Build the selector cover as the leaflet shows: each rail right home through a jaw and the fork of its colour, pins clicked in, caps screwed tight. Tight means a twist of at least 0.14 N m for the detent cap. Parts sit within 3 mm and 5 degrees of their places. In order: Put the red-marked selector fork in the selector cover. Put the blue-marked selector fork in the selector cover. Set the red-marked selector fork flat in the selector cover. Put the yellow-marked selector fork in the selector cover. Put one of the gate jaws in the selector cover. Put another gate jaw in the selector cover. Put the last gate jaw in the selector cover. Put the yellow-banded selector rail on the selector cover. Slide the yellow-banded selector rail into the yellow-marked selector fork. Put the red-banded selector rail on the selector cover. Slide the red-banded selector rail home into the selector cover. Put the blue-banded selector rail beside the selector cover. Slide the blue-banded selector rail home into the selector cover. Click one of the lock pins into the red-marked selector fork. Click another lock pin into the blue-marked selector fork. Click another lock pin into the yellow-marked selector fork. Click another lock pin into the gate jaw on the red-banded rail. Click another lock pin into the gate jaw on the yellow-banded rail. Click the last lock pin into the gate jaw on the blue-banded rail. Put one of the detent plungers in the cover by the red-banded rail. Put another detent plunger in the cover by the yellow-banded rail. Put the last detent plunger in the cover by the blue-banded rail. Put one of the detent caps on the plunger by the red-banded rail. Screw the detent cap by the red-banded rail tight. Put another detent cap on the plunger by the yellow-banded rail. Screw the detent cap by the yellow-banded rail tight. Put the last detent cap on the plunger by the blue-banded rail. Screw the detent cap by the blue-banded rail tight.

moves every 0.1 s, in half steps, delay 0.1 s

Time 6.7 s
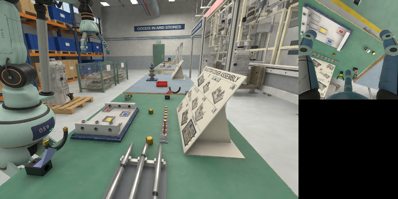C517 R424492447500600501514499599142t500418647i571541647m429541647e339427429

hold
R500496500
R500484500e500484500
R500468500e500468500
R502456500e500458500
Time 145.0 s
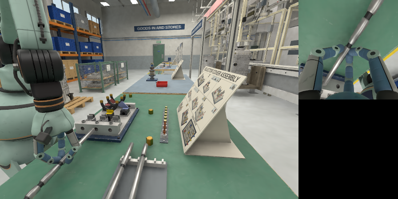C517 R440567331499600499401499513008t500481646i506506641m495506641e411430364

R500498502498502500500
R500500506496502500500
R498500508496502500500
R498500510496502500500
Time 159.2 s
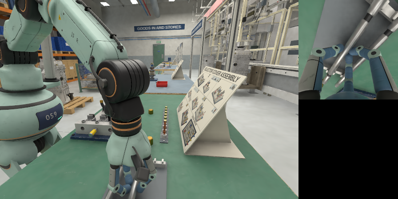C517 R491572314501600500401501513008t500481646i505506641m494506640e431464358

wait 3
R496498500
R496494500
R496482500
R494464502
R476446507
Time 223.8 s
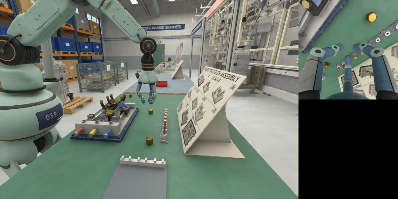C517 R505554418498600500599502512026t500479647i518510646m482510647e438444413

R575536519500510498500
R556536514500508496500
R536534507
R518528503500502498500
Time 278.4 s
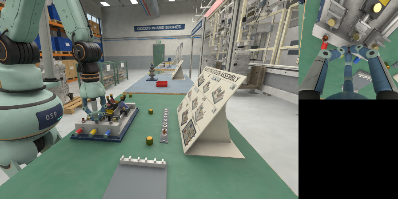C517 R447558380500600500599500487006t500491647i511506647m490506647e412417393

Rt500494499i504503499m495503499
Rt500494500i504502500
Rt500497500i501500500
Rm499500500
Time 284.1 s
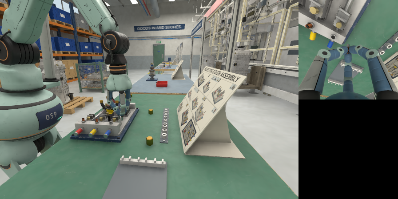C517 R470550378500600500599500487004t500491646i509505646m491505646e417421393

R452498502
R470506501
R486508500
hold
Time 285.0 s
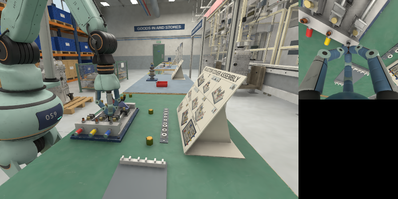C517 R462551378499600500599501487004t500491646i509505646m491505646e414419393

R500510500
R500510500500500500500
R500508500
R500506500
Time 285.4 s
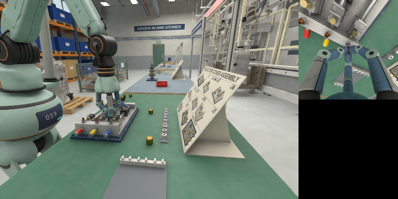C517 R462553378500600500599500487004t500491646i509505646m491505646e415420393

R500508500
R500510500
R500512500
R500512500
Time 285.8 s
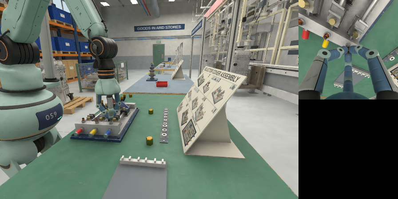C517 R462556378500600500599500487004t500491646i509505646m491505646e417421393

R500512500
R498512500
R498510500
R500506500
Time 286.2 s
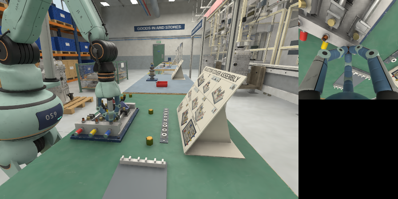C517 R462558378500600500599500487004t500491646i509505646m491505646e418422392

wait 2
Rt500508496i490495494m510495494
Rt500503499i496498498m504498498
Rt500499500i501500500m499500500
Rt500497500i502501500m498501500
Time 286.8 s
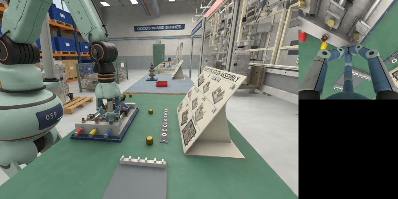C517 R462558378500600500599500487006t500490646i510506646m490505646e418422392

Rt500496500i503502500m497502500
hold
Rt500497500
Rm499501500
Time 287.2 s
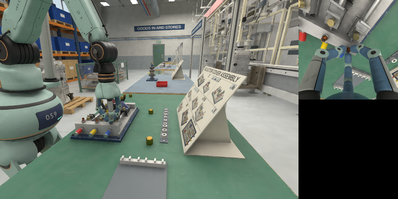C517 R462558378500600500599500487013t500486646i513507646m487507646e418422392

R500498502t500498500i501501500m499501500
R502482502
R506464506500494500500
R521462533500472500500
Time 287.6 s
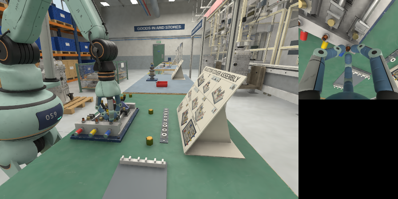C517 R463554379500600500599500489016t500484646i514508646m486508646e416420393

R542474563500446500500
R559496590500422502500
R571516604500410502500
R574526609502404500500
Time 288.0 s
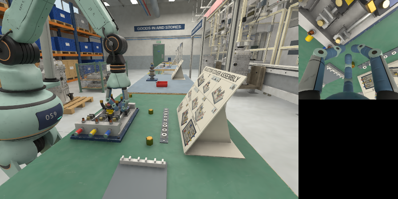C517 R474553396499600499592501540016t500484646i514508646m486508646e420423402

R574528611502402500500
R570528608502406500500
R569528606502408500500
R563526594502416500500
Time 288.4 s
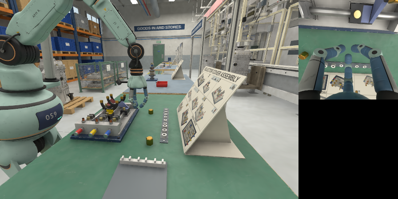C517 R489558420499600499542501591016t500484646i514508646m486508646e431433414

R557522584502426500500
R548518570502438500500
R536516555502452498500
R527512541502464498500
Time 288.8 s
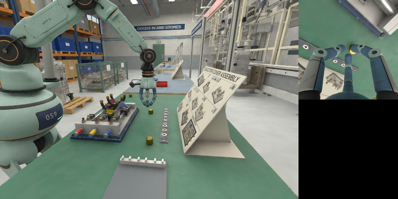C517 R500563436499600499495501600016t500484646i514508646m486508646e437443422

R519508529500474500500
R512504514500486500500
hold
hold
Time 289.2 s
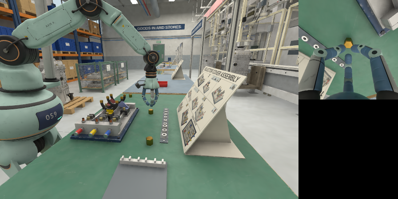C517 R502564440499600499483501598016t500484646i514508646m486508646e438446424

hold
R498510498502504498500t500488500i510506500m490506500
R496520498502506498500t500487500i511506500m489506500
R496524498500506498500
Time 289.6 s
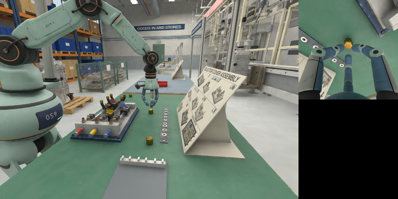C517 R502566440500600500485500599033t500475646i520512646m480512646e439447424

R498522500500504498500
R500522500
R500524500
R500522500
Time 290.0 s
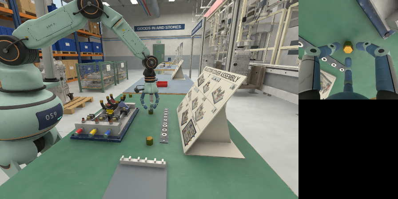C517 R502571440500600500487500599041t500471646i525514646m475514646e440449424

R500518500
R500510500
hold
hold
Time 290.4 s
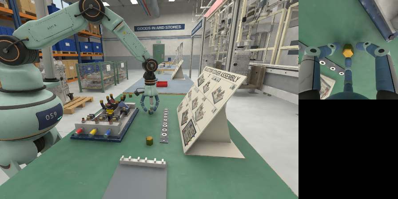C517 R502573440500600500487500599041t500471646i525514646m475514646e441451425

Rt500504500i497498500m504498500
hold
Rt500504500
Rt500504500i497498500m504498500
Rt500504500i497498500m503498500
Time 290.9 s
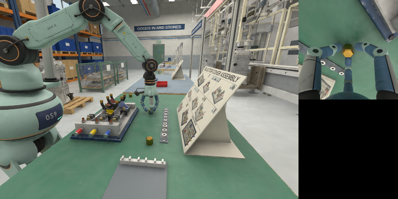C517 R502573440500600500487500599032t500476646i521512646m480512646e441451425

Rt500504500i497498500m504498500
Rt500504500i497498500m504498500
Rt500504500i497498500m504498500
Rt500504500i497498500m504497500
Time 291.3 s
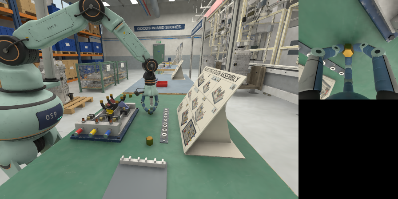C517 R502573440500600500487500599023t500481646i518510646m483510647e441451425

Rt500499500i497498500m499500500
Ri496498501
Rt500506498i494497498m508495497
Rt500515494i484491491m519489490
Rt500519491i480489486m523487486
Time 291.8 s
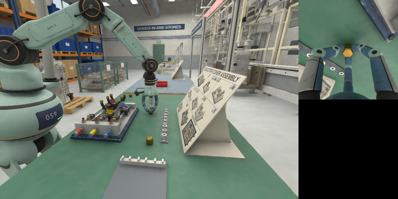C517 R502573440500600500487500599019t500482646i515508647m485509647e441451425

R500498500
R500482500
R502458500i481489488
R502432500
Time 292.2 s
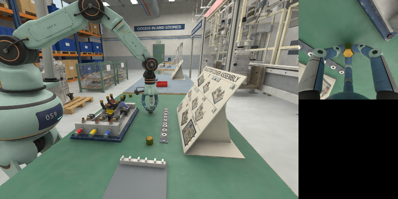C517 R502569440501600500487500599018t500483646i515508646m485509646e439448424

R500412500t500518491i480489487m523486485
R500392500t500520489i477487484m525485483
R498380498t500522487i474486482m528483480
R483382483500494500500t500523487i473485481m529482479
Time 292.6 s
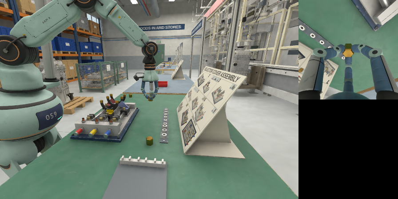C517 R502547440501600500487500599018t500483646i514508646m485509646e431436423

R459396467500488502500
R432440444500482502500
R410480425500476502500
R403508421500472502500
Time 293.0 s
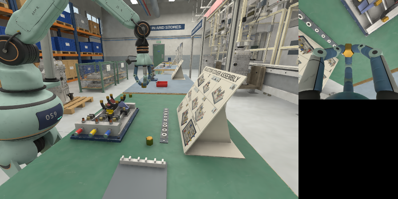C517 R488533428501600501474499597018t500484646i514508646m486509646e418420416

R401518419498472502500
R401520421498472502500
R399522419500472502500
R399522417500472502500
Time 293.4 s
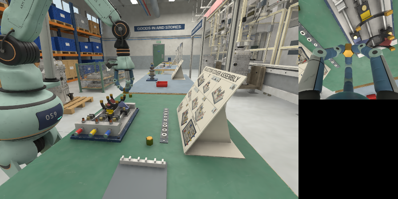C517 R467537411501600501454500589018t500484646i514508646m486509646e407412408

R401522419498472502500
R406520425498474502500
R408520427498476502500
R418520433498478502500
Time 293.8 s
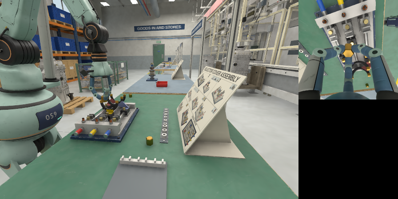C517 R446542393500600501438500578018t500484646i514508646m486509646e398408402

R430522442498480502500
R445526454500484502500
R459528465500488502500
R477526481
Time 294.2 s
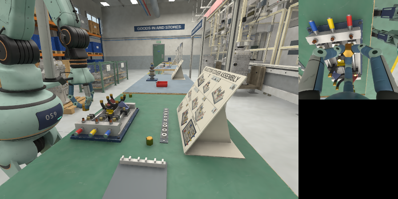C517 R434547383500600501428499570018t500484646i514508646m486509646e397408397

R488524492498498500500
R496514498498498500500t500521488i476487484m527484481
Rt500516492i482490489m522487486
R500500500
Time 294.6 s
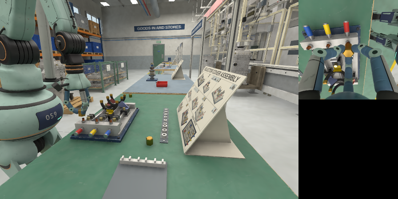C517 R432551382500600500427500569018t500483646i515508646m486510646e399409396

hold
Ri481490489m521486486
R502504498
R502508496
R502512498
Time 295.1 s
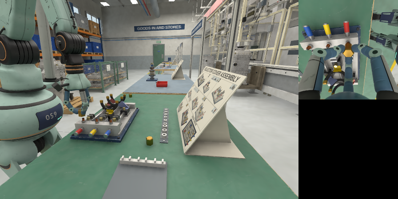C517 R432551381500600500427500569018t500483646i515508646m486510646e400410395

R500512500
R500510500
R500510500
R500512500
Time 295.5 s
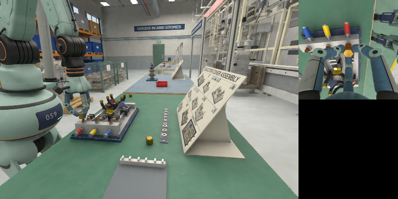C517 R432554381500600500427500569018t500483646i515508646m486509646e403411394

R500512500
R500510500
R500510500t501517491i481491489
hold
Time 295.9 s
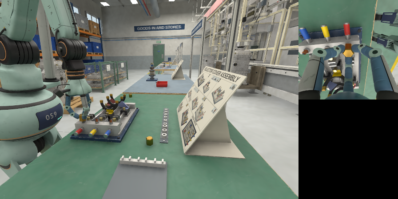C517 R432556381500600500427500569018t500483646i515508646m486510646e405413393

R500500500t501517491i481490489m523486485
Rt501518491i478488487m525484483
Rt501518490
Rt501518490
Rt501518490
hold
Rt501519490i477487485m527483481
R500498498500512498500t501522487i474485481m530482477
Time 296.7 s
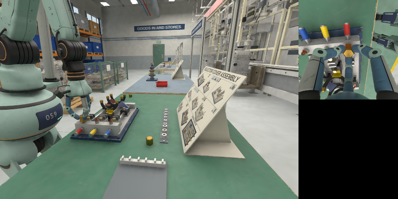C517 R432557381500600500427500569018t500484646i515509646m485510646e405413393

R500498498502526498500t501522487i473485481
R500498498502546498500t501522487m530481477
R500498498500564500500t501522487i473486481m529481477
R500498498500582500500t501522488
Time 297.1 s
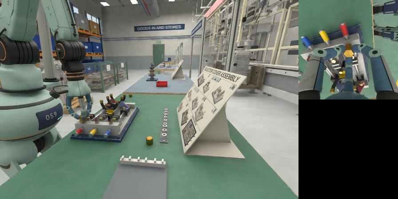C517 R432557381501600501453500588018t500485645i515509646m486511646e405413393

R500498498500596500500t501521488
R500498498500606500500
R500498498502606500500
R502498498502606500500
